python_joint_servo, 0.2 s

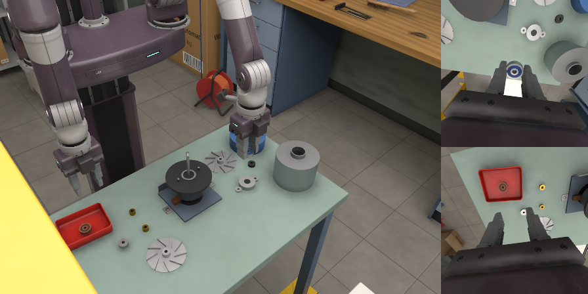R joints 13 31 32 115 0 2 -13, 339 -253 187, 0 0 -100, 0 100 0, 44. L joints -9 42 28 74 -1 35 10, 510 119 214, 1 0 -100, -1 100 0, 31. Torso joints 879. Base. Camera 1041 -424 886, -57 49 -66, 64 77 2
right.servo_j([0.227, 0.539, 0.556, 2.005, 0.003, 0.043, -0.234])
right.gripper.move(0.044)
left.servo_j([-0.155, 0.737, 0.496, 1.294, -0.009, 0.608, 0.171])
left.gripper.move(0.031)
torso.move(0.879)
base.move(0.000, 0.000, 0.000)

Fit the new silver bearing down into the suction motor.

right.servo_j([0.188, 0.523, 0.524, 2.007, 0.006, 0.090, -0.199])
left.servo_j([-0.200, 0.691, 0.527, 1.352, 0.000, 0.571, 0.208])
left.gripper.move(0.021)
